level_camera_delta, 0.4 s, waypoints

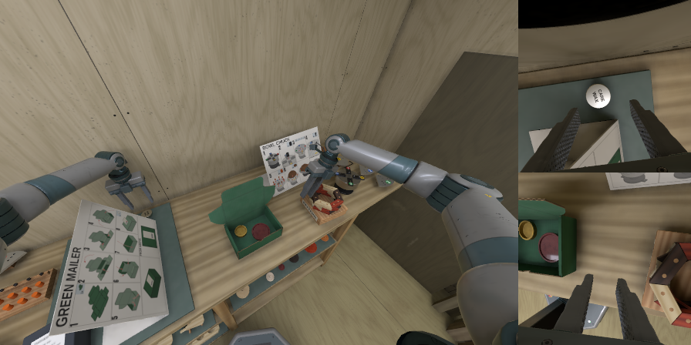R 214 591 507, -28 95 -12, 87 31 38, 34. L -559 660 512, -1 100 2, 87 0 49, 73. Base. Camera 773, 0 67 74, 100 0 0

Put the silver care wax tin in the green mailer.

R500500500 L486587500 B500500500
